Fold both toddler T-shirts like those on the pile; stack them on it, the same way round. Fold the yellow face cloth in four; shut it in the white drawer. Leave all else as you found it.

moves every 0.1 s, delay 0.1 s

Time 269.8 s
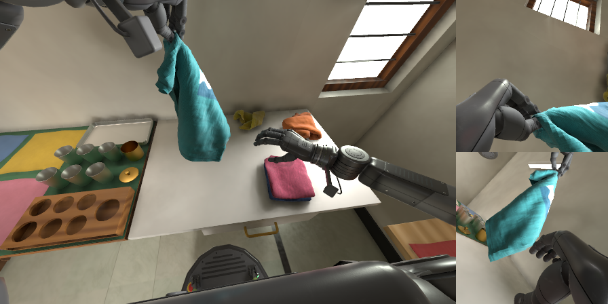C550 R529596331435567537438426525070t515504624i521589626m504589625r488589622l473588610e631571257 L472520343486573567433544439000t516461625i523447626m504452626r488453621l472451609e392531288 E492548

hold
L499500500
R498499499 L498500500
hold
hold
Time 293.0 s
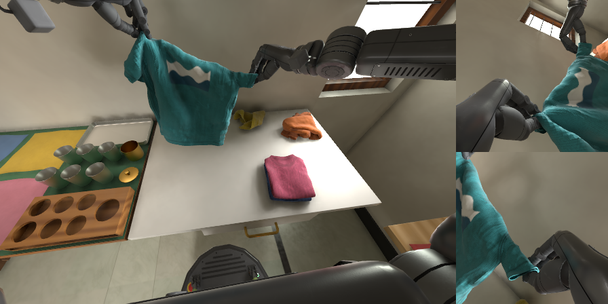C550 R518551371458583536452446569000t515538625i522551626m504551626r488547621l472549609e611515287 L448523360504577563421541455000t516459625i523446627m504452625r488453621l472451609e382544280 E492548

R503472511516502491500e501507504 L491500512503490501500
R502472512516502491500 L491499512503490501500
R501473511516502490500 L491500512503489501500
R500474510515502491500 L491499511503490501500
R499478507512502493500 L493500508503492501500
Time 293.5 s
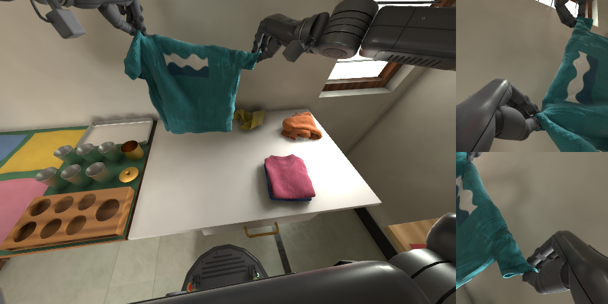C550 R520538378473576560444437554000t515538625i522551626m504551626r488547621l472549609e610516289 L443524367491574567430543443000t516459625i523446627m504452625r488453621l472451609e383544281 E492548

R499486505508501495500 L496499505502494500500
R499492502 L498499502
L499499500
hold
hold
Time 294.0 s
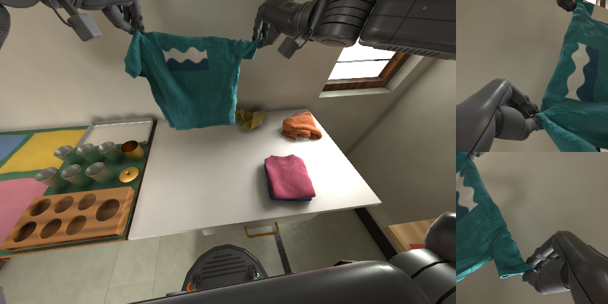C550 R520533380478571567441436549000t515538625i522551626m504551626r488547621l472549609e608515289 L441524369487573567433544440000t516459625i523446627m504452625r488453621l472451609e383544281 E492548

hold
hold
hold
hold
hold
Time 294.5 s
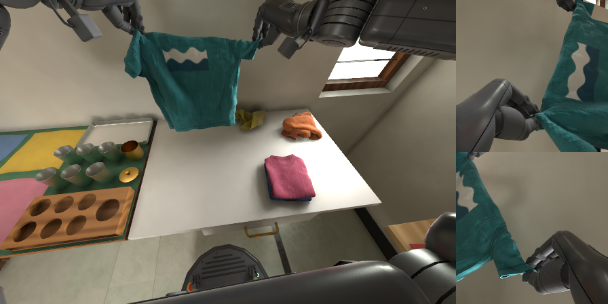C550 R520533380478571567441436549000t515538625i522551626m504551626r488547621l472549609e608515290 L441524369487573567433544440000t516459625i523446627m504452625r488453621l472451609e383544281 E492548

L501498498
hold
hold
hold
L499499499
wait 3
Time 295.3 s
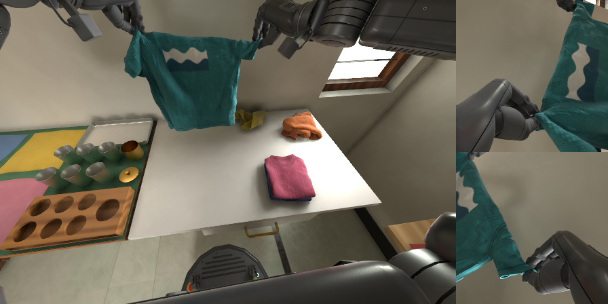C550 R520533380478571567441436549000t515538625i522551626m504551626r488547621l472549609e609515289 L442524369487573567433544440000t516459625i523446627m504452625r488453621l472451609e383544281 E492548

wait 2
R499499507 L498500507
R498501517 L496501517
R497505528 L495505528
R496509534e481499518 L493509533
R496512533e482502518 L493513532
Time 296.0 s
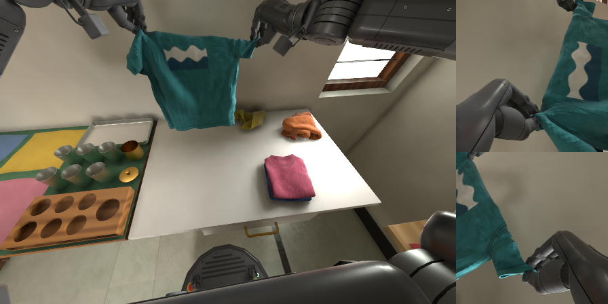C550 R519535390478571567441436549000t515538625i522551626m504551626r488547621l472549609e603515295 L440526379487573567433544440000t516459625i523446627m504452625r488453621l472451609e387545285 E492548

R497514528 L493514528
R498517520 L495516519
R499518513 L496518513
R500524509 L497524508
R501530506 L497530506
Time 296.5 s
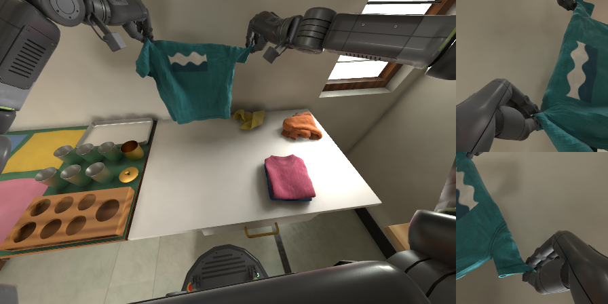C550 R517544400478571567441436549000t515538625i522551626m504551626r488547621l472549609e599521302 L437536389487573567433544440000t516459625i523446627m504452625r488453621l472451609e389549287 E492548

R501535505 L498534504
R501534502 L498534502
R501531498 L499531497
R501526492 L500527492e491513490
R502522484 L502523483
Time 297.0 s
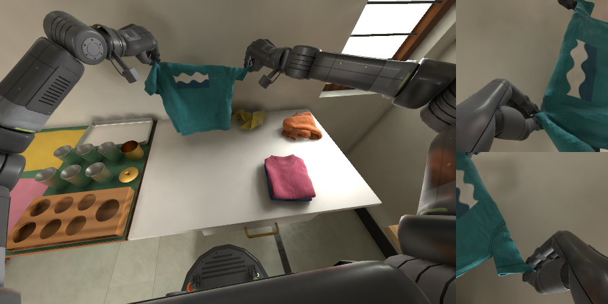C550 R518561401478571567441436549000t515538625i522551626m504551626r488547621l472549609e602537305 L437552389487573567433544440000t516459625i523446627m504452625r488453621l472451609e386558284 E492548

R503520477 L503522475
R504519472e515516490 L504521469
R504518470 L504520467
R504518470 L503520468
R504519472500500499500 L503520470
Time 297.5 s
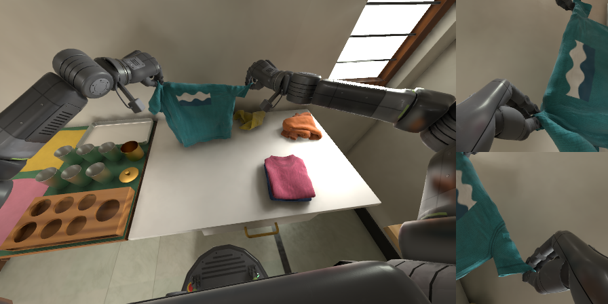C550 R519571388478571567441435549000t515538625i522551626m504551626r488547621l472549609e610546301 L439564376487572568433544440000t516459625i523446627m504452625r488453621l472451609e379565275 E492548

R504519474499500498500 L503521472499500500500
R503520476498499497500 L503522473498500500500
R503520477498499497500 L503522474
R503520478498499497500 L503522475498501501500
R503520478499499497500 L503523475497501501500
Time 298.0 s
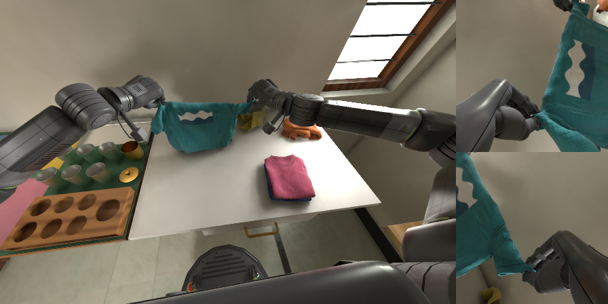C550 R521582377480573565438439550000t515538625i522551626m504551626r488547621l472549609e615551296 L441575363487574566433543439000t516459625i523446627m504452625r488453621l472451609e374571267 E492548

R503519478499499497500 L503523475
R503519478498499497500 L503522475498500500500
R503520478498499497500e506503493 L503522475498500500500
R503520478498499497500 L503522475498500500500
R503520478499499497500i496472485 L503523476498501500500
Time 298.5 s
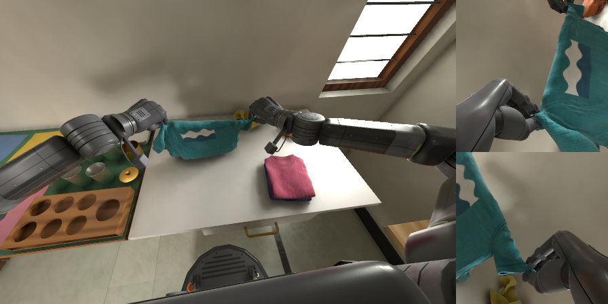C550 R523592366483576563435443550000t515538625i522551626m504551626r488547621l472549609e618554292 L442586351487576564432540438000t516459625i523446627m504452625r488453621l472451609e371575258 E492548

R503520478498499497500 L503523476498501500500
R503521478498499497500 L503523476
R503520479498499497500m501486492 L503523475498500501500e496503484
R503520479499499497500 L503523476498500501500
R503520479499499496500 L503523476498500500500
